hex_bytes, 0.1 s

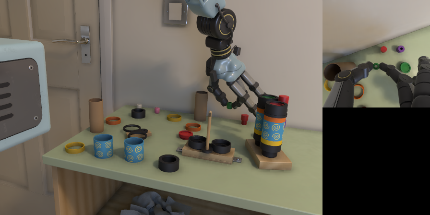R 233 276 963, 29 91 31, 74 0 -68, 14, tips 0 -20 176, 30 116 165, 0 17 178, -30 116 165. Camera 1144, 1 30 95, 100 -3 0

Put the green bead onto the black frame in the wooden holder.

7AE81C77A87C8016F9FFF8008008008007EC80D8008008008007EC80D
